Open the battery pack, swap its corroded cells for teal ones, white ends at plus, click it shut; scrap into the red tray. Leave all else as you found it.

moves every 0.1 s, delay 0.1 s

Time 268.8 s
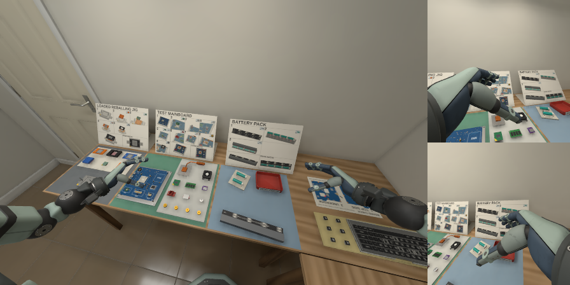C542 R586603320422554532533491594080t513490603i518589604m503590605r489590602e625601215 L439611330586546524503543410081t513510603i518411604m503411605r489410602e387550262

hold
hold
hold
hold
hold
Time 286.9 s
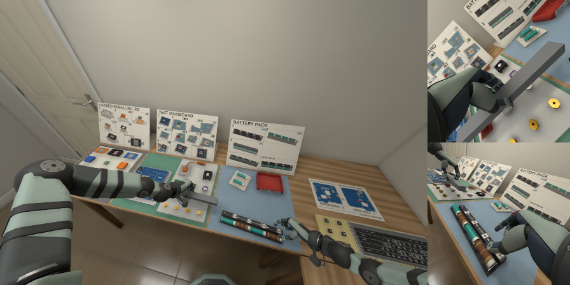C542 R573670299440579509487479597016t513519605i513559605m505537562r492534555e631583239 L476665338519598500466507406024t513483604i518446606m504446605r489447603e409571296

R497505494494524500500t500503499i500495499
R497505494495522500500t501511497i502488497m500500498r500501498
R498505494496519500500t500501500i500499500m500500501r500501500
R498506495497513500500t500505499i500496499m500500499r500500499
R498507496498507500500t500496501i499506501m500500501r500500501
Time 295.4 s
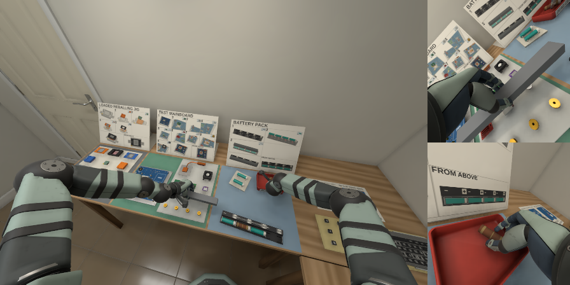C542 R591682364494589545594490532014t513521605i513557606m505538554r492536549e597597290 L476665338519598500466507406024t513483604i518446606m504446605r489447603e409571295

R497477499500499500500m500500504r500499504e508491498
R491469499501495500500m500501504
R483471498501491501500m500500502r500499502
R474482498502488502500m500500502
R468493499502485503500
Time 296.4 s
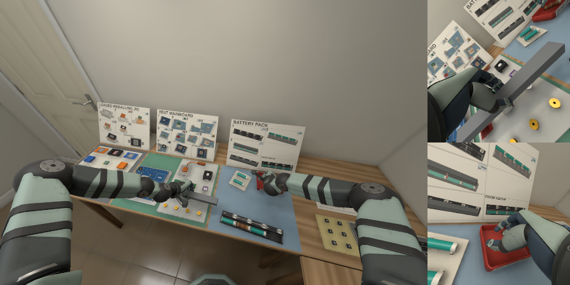C542 R569669364473586544576492564012t513522605i513557606m505536562r492534555e602586289 L476665338519598500466507406024t513483604i518446606m504446605r489447603e409571295

R466500499503483503500e496501503
R465500499503483504500
R465502499502484504500
R466504500502486503500
R471508499502490502500
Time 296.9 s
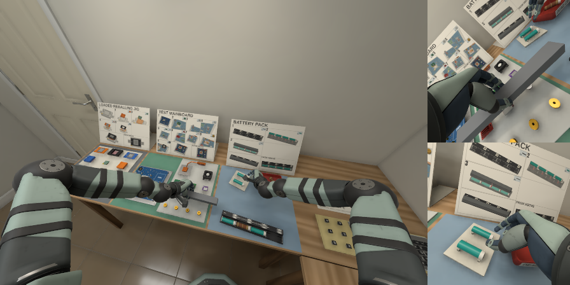C542 R549669364455582536554492584012t513522605i513557606m505536562r492534555e599585291 L476665338519598500466507406024t513483604i518446606m504446605r489447603e409571295

R479509499501495501500
R488507498
R495503499
hold
hold
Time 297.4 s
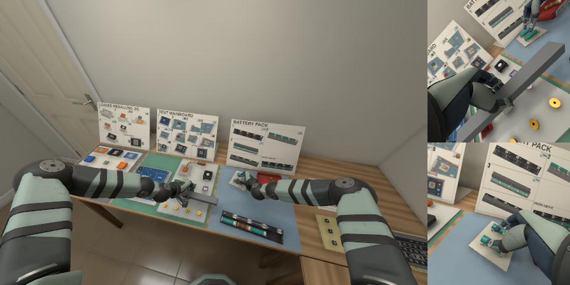C542 R539673364451581533545492589012t513522605i513557606m505536562r492534555e594588294 L476665338519598500466507406024t513483604i518446606m504446605r489447603e409571295

R500499498
hold
hold
R502503498501503500500
R504507497501505500500
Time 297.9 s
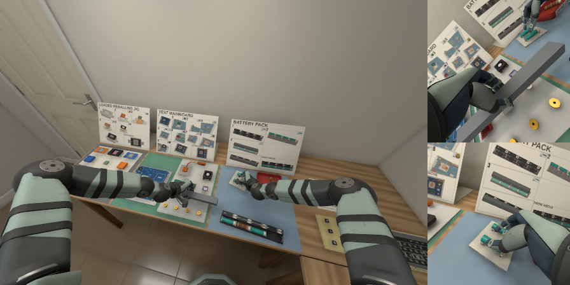C542 R539673364451581533546491588012t513522605i513557606m505536562r492534555e594589294 L476665338519598500466507406024t513483604i518446606m504446605r489447603e409571295

R503512497500505500500
R502514499500504500500
R502514499
R501511499
R500506498
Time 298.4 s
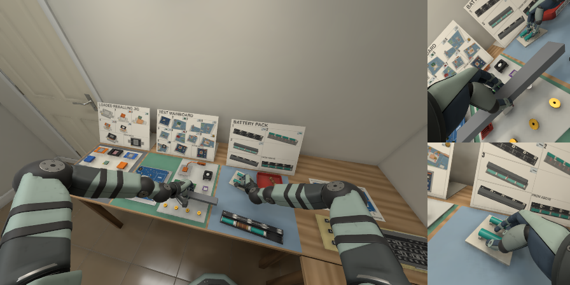C542 R541680363453581537552491585012t513522605i513557606m505536562r492534555e592593294 L476665338519598500466507406024t513483604i518446606m504446605r489447603e409571295

hold
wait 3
R501499500
hold
hold
hold
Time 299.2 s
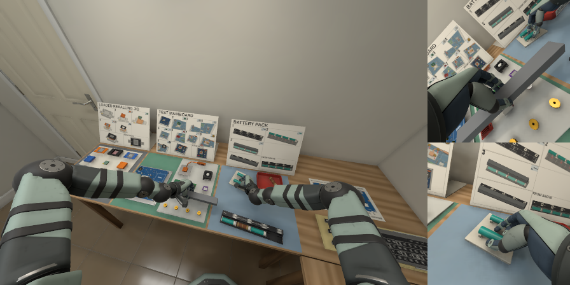C542 R541681363453581537552491585012t513522605i513557606m505536562r492534555e591594294 L476665338519598500466507406024t513483604i518446606m504446605r489447603e409571295

Rt500506500i500496500
Rt499507500i500494500
Ri500494500
Rt500502499i501494500
Rt501507498i501494498
Rt501514496i502489496m500500498r500501498
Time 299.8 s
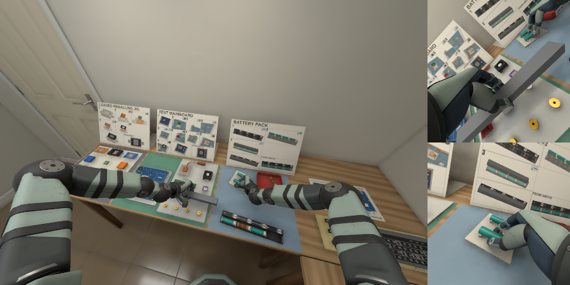C542 R541681363453581537552491585007t513525605i513553606m505536562r492534555e591594294 L476665338519598500466507406024t513483604i518446606m504446605r489447603e409571295

Rt502520493i503484493m500500497r500500497
Rt502520493i503483494
R500494499i502483494m500500497r500500498
R500485499m500500497r500500498
R502475496r500500498
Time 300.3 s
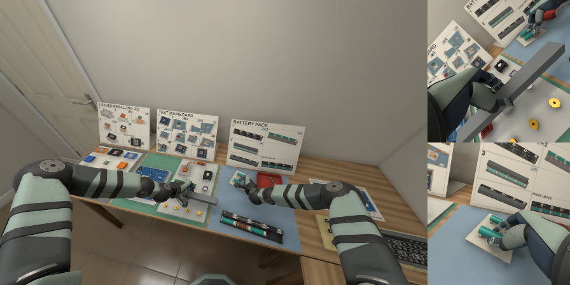C542 R541679363454581537552491585004t513528605i513552606m506537559r492534552e591594294 L476665338519598500466507406024t513483604i518446606m504446605r489447603e409571295

R505468489500499500500i503482493m500500497r500500498e520480492 L500499499
R511471478500497500500
R517483465500496500500m500500498r500501498
R522494457500496500500m500500498r500501498
R524498454500495500500
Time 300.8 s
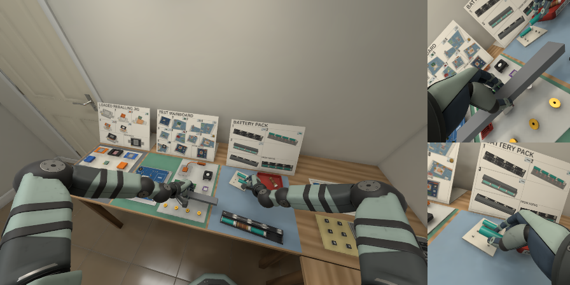C542 R547667352452581535548491587004t513528605i513552605m506537555r492534549e603584289 L476665338519598500466507406024t513483604i518446606m504446605r489447603e409571295

R523499454501495500500
R522500454501495500500m500501499r500501499e527502470
R523500454500495500500e528504465
R523500454500495501500
R522500454501495501500
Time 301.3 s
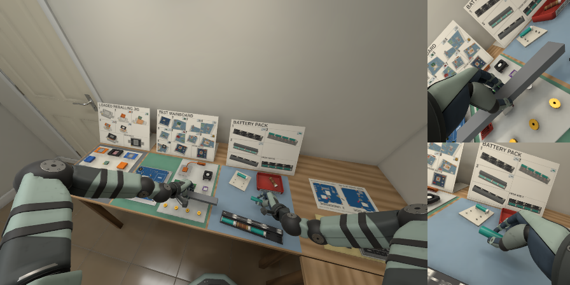C542 R559667328450581531541490591005t513528605i513552605m506538553r492536547e618583273 L476665338519598500466507406024t513483604i518446606m504446605r489447603e409571295

R522500454501495500500
R523501454500495500500
R522502455500496500500
R519508459501496500500
R516515466
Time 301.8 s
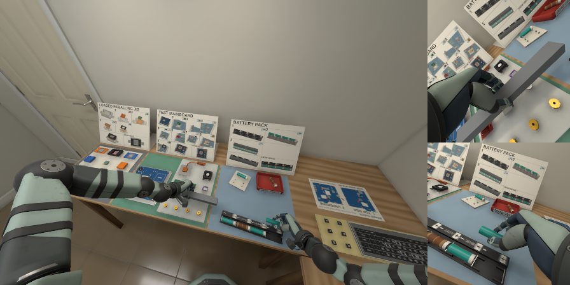C542 R571668304447581528533490594005t513528605i513552605m506538553r492536547e629584249 L476665338519598500466507406024t513483604i518446606m504446605r489447603e409571296

R511519476
R506517487
R502510494
R501504497
hold
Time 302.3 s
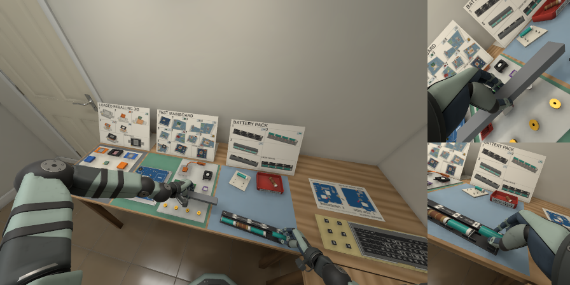C542 R576676295447580527532489594005t513528605i513552605m506538553r492536547e629588246 L476665338519598500466506406024t513483604i518446606m504446605r489447603e409571296

hold
R499499499
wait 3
R499499499
hold
hold
R495501500499499497500
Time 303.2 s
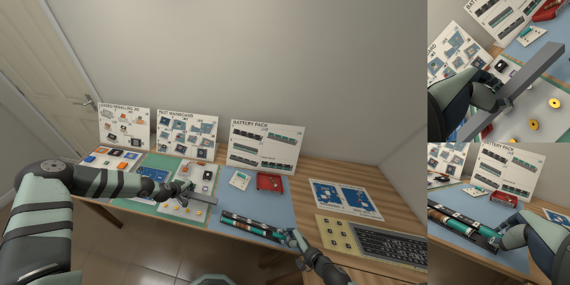C542 R576676295447580527532489594005t513528605i513552605m506538553r492536547e629588247 L476665338519598500466507406024t513483604i518446606m504446605r489447603e409571296

R492502501498498494500
R490504502498498493500
R490505503498498492500
R492507501498499493500
R495507500498500496500
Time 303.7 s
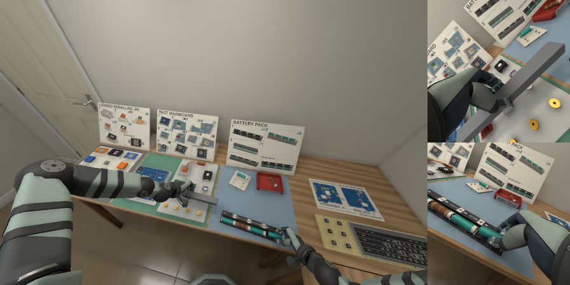C542 R572679296456587523528489596005t513528605i513552605m506538553r492536547e628590252 L476665338519598500466507406024t513483604i518446606m504446605r489447603e409571296

R496505500499500498500
R496502500500500500500
R498502499501500502500
R500502499502500505500
R501503499503500507500
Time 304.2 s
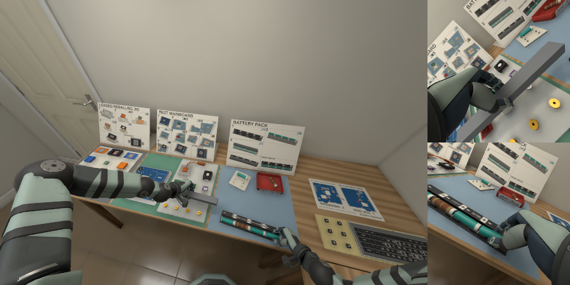C542 R571681296456587522528490596005t513528605i513552605m506538553r492536547e626592256 L476665338519598500466507406024t513483604i518446606m504446605r489447603e409571296

R501504499503500508500
R501503499502500507500
R500502499502500506500
R500501498
hold
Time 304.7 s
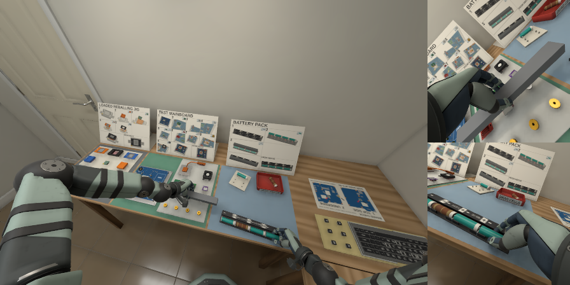C542 R571683296445579526529489595005t513528605i513552605m506538553r492536547e625595256 L476665338519598500466507406024t513483604i518446606m504446605r489447603e409571296

Rt500518494
hold
Rt500513495i502486495
Rt501505499i501495499
Rt501500500i500501500
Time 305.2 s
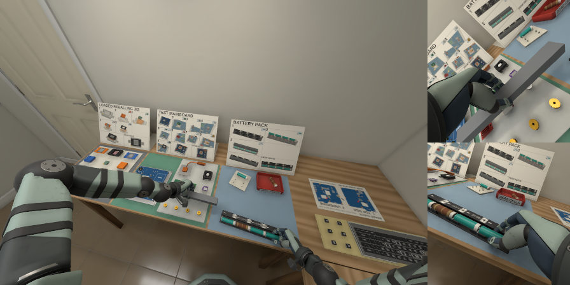C542 R571683296445579526529489595005t513527605i513553606m506538553r492536547e625595256 L476665338519598500466507406024t513483604i518446606m504446605r489447603e409571296

Rt500499500
Ri500501500
Rt500499500
Rt500497500i500502500
Rt500494499i500504499m500499502r500499502
Rt500495499m500498504r500499504
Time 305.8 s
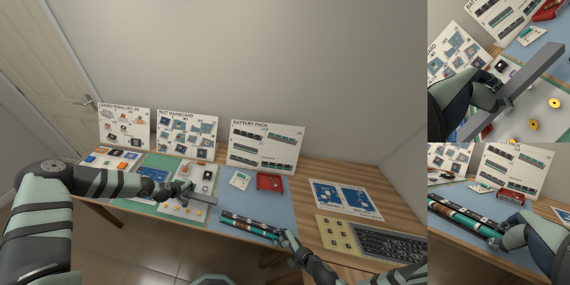C542 R571683296445580526529489595009t513525605i513555606m506538553r492536547e625595256 L476665338519598500466507406024t513483604i518446606m504446605r489447603e409571296

Rt500498500i500504500m500498506r500498505
R499498500m500499506r500499505
R499489500i499503500m500501505r500499504
R497481500t499501500r500500503
R483480504i500499500m500500502e503492497
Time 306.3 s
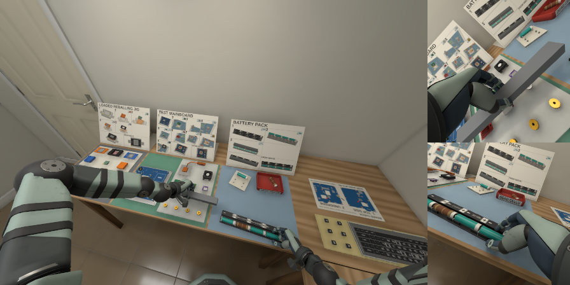C542 R571681296445580526529489595014t513521605i513559605m506536560r492534553e626594255 L476665338519598500466507406024t513483604i518446606m504446605r489447603e409571296

R467483510500501499500i500497500m499500501
R455490514
R451496516i500498500
R453499515500501499500
R458499512
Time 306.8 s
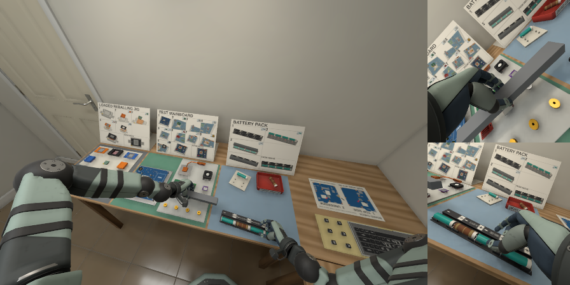C542 R553674302446580526530489595013t512522605i512558605m505536562r492534555e621598265 L476665338519598500466507406024t513483604i518446606m504446605r489447603e409571296

R469499507500501500500
R480499504
R491500502
hold
hold
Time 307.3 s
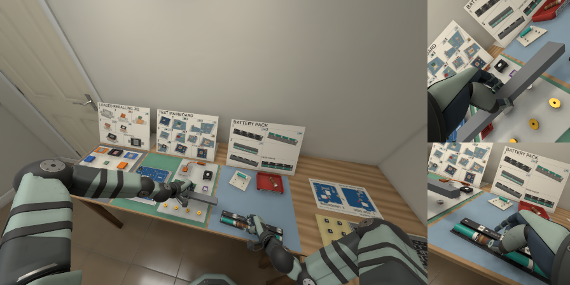C542 R539674307447580527531489594013t512522605i513558605m505536562r492534555e611606274 L476665338519598500466507406024t513483604i518446606m504446605r489447603e409571296

R500499499
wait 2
R499505499
R499512500500499500500
R499514500
R500513499
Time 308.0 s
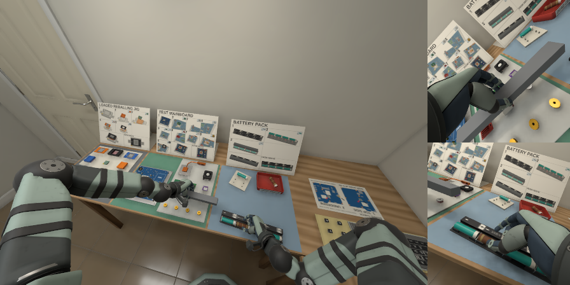C542 R539677307447580526531489595013t512522605i513558605m505536562r492534555e610607275 L476665338519598500466507406024t513483604i518446606m504446605r489447603e409571296

R500511499
R500509499
R500505499
hold
R500502498
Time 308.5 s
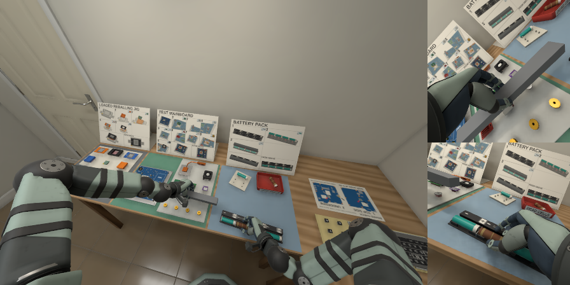C542 R539682307446580526530489595012t512522605i513557605m505536562r492534555e608609276 L476665338519598500466507406024t513483604i518446606m504446605r489447603e409571296

hold
Rt500502500i499499500
Rt500505500i499496500
Ri500496500
Rt500505500i500496500
Rt500500499i500495500
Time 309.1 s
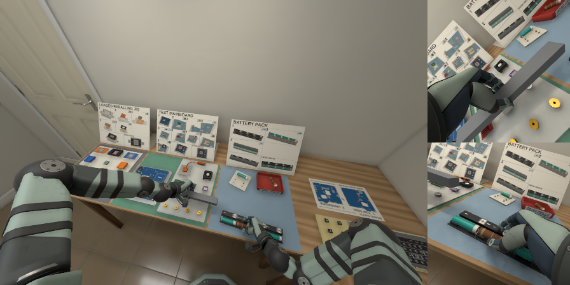C542 R539682308446580527531489595009t512524605i513557606m505536562r492534555e608609276 L476665338519598500466507406024t513483604i518446606m504446605r489447603e409571296

Ri500494500
Ri500493500
Ri500492499
Rt500499500
Rt501506499i501493498
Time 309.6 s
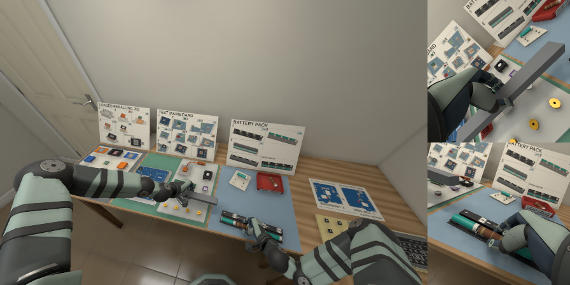C542 R539682307447580526530489595008t512523604i513552606m505536562r492534555e608609275 L476665338519598500466507406024t513483604i518446606m504446605r489447603e409571296

Rt501513497i502487495m500500498r500500498
Rt502518495i503483493m501500497
R499497499r500500497
R499489499t502517495m500500497
R501478500t501512497i502489496m500500497r500500498
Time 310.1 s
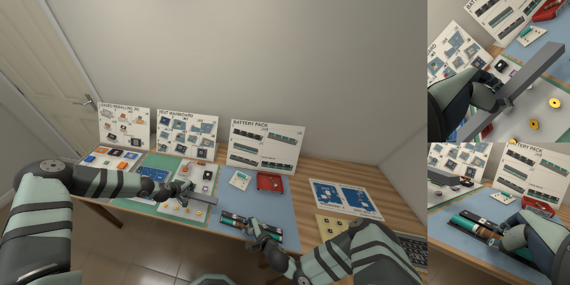C542 R539681307447580526530490595006t513524604i513550605m506536559r492534553e608609276 L476665338519598500466507406024t513483604i518446606m504446605r489447603e409571296

R505468506500503499500t501508498i501493498r500500498e514480496
R510464514499505499500m500500497r500500498
R518475526499509498500r500500498
R525489537498512497500m500500497r500500498
R528496544498514497500
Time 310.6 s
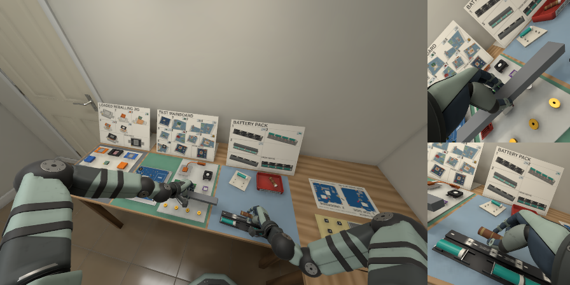C542 R545668316451582530539490591006t513524604i513551606m505537555r492534550e614597275 L476665338519598500466507406024t513483604i518446606m504446605r489447603e409571296

R530498545498515497500t501510498i502490497m500501498r500501498e505478500
R531499543497515496500t501511497i502488496e502489500
R532498542497515496500t501513496i502487495e498496503
R532499543497515496500t501515495i502485494r500501499e492502509
R531501542497515496500t502516495i503484494
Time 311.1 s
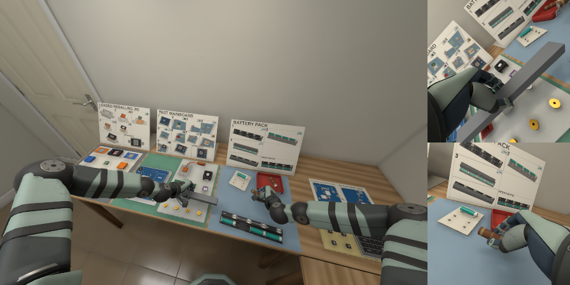C542 R561667341465586538562491578006t512525604i513550606m505538553r492535548e616587276 L476665338519598500466507406024t513483604i518446606m504446605r489447603e409571296

R530501543497515496500t502517494i503483493r500501499
R529504542497513496500m500500499
R525514536498510497500
R520524528499507498500
R512527517
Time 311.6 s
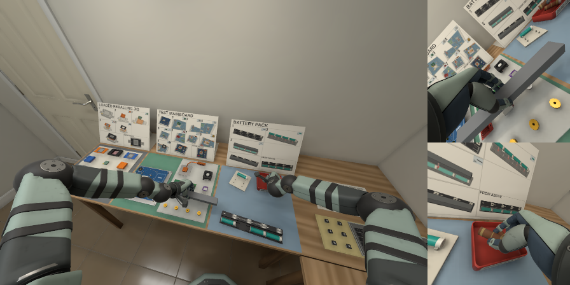C542 R577672363479589540578490562006t512525604i513550605m506538553r492536547e607590284 L476665338519598500466507406024t513483604i518446606m504446605r489447603e409571295

R505523506
R501517500
R500512498t502514496i503486495
R500505499t501509498i501491497
Rt501507498i501493498
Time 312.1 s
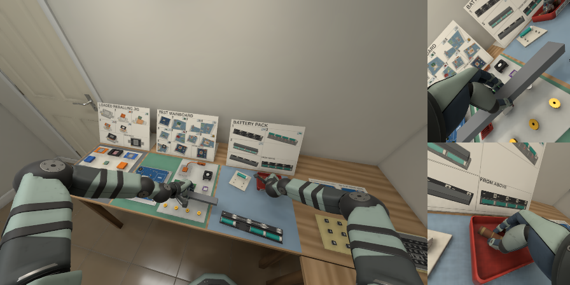C542 R579682367480589541579490561006t513525604i514550606m506538552r492536547e601596287 L476665338519598500466507406024t513483604i518446606m504446605r489447603e409571295

Rm500500501
Rt501508498r500500501
hold
hold
R500500498
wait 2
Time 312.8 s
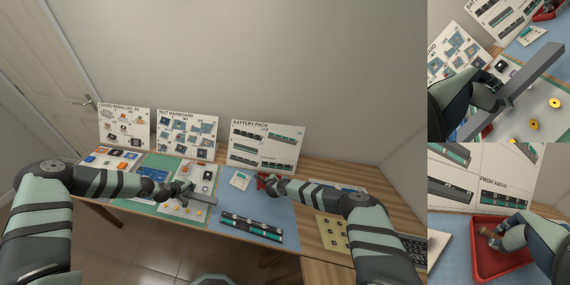C542 R579682367480589541578489561007t513524604i513550606m506538553r492536547e601596287 L476665338519598500466507406024t513483604i518446606m504446605r489447603e409571295

hold
hold
hold
Rt501507498i501493498
Rt500503499i500497499
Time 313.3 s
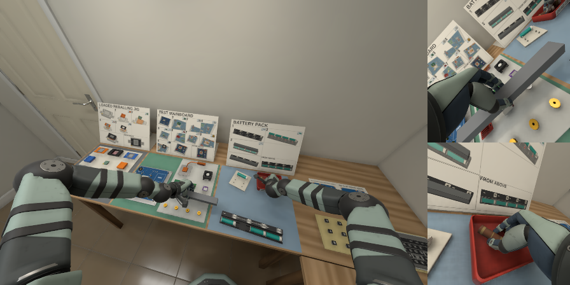C542 R579682367480589541578489561007t513524604i513550606m506538553r492536547e601596287 L476665338519598500466507406024t513483604i518446606m504446605r489447603e409571295

Rt500499500i500501500
hold
Rt500499500
Rt500499500i500501500
Rt500498500i500502500
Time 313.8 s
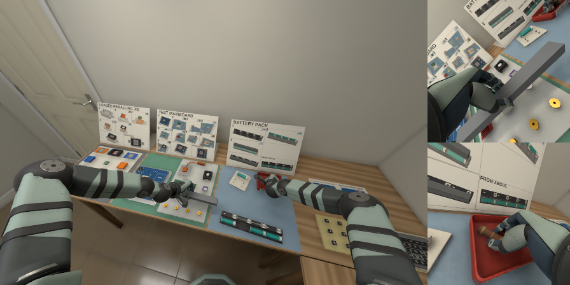C542 R579682366480589540578490561009t513523604i513552606m506538553r492536547e601596287 L476665338519598500466507406024t513483604i518446606m504446605r489447603e409571295

Rt500496500i500504500
Rt500497500
Rt500499500i500504500m500500502r500499503
Rt500501500m500500504r500499504
R500493499t500502500m500500505r500499504
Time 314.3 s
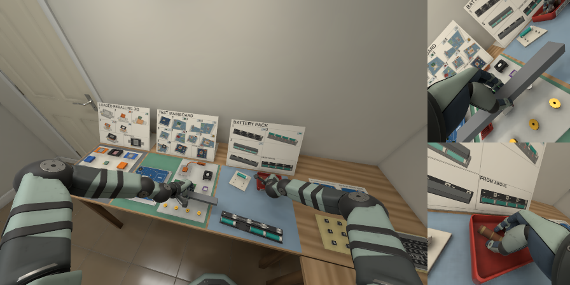C542 R579682366480589540578490561015t513520604i513557606m506538554r492535549e601596287 L476665338519598500466507406024t513483604i518446606m504446605r489447603e409571295

R500485499m500500505r500499504e504497498
R497475500500498500500m500500503r500499504
R491468501501496501500
R482474504502492503500m500500502
R473486506503488505500r500500501
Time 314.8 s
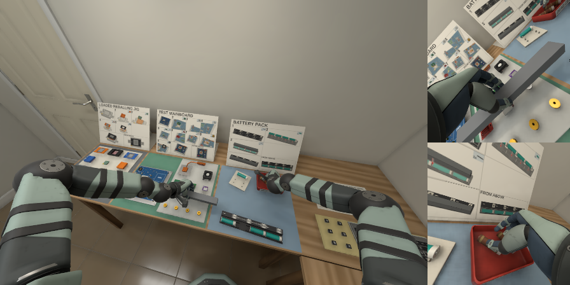C542 R577671367478589541576490564013t513521604i513558606m506537559r492534555e605592286 L476665338519598500466507406024t513483604i518446606m504446605r489447603e409571295

R468495508503486505500
R467499508503485505500m500500501
R467500508503485505500
R467500507504485505500
R468503507503486504500m500499501e488511506
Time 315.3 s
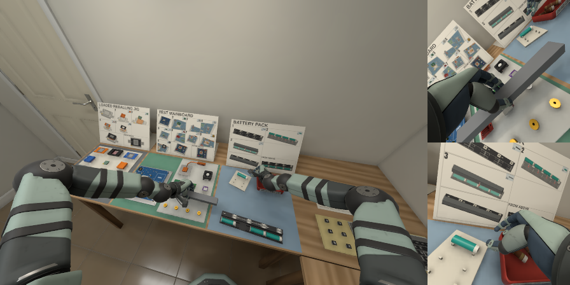C542 R559669372460584537557492582013t513521604i513558606m506537561r492534555e602590288 L476665338519598500466507406024t513483604i518446606m504446605r489447603e409571295

R471506507503489504500e486512507
R477507505502493503500e485510508
R485507502e487509506
R493505500
R498502499
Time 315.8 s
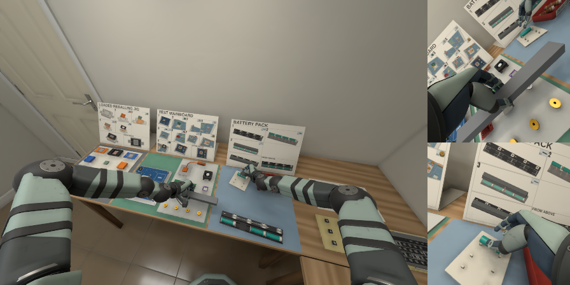C542 R546673374451581533545491589013t513521604i513558606m506536562r492534555e596595291 L476665338519598500466507406024t513483604i518446606m504446605r489447603e409571295

hold
hold
hold
R502503498500503500500
R504507497500505500500
R504512497500505500500
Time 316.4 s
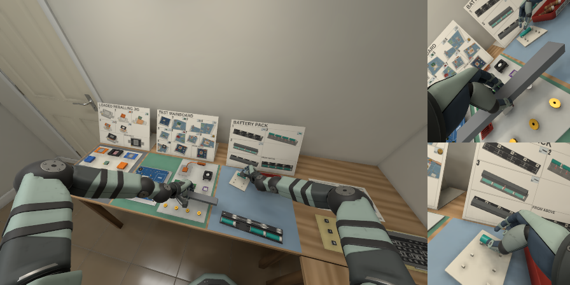C542 R547675374452581534548491587013t513521604i513558606m506536562r492534555e595596292 L476665338519598500466507406024t513483604i518446606m504446605r489447603e409571295

R503514498500504500500
R501514499
R500511499
R500506499
hold
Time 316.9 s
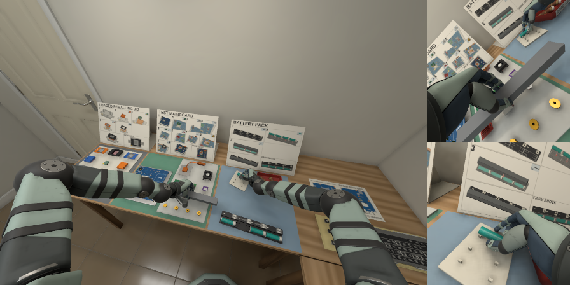C542 R548681374453581536552492585013t513521604i513558606m506536562r492534555e593600292 L476665338519598500466507406024t513483604i518446606m504446605r489447603e409571295

hold
Rt500501500i500497499
Rt500504500i500493499
hold
Rt500504500i500496500
Rt500499500i500501500
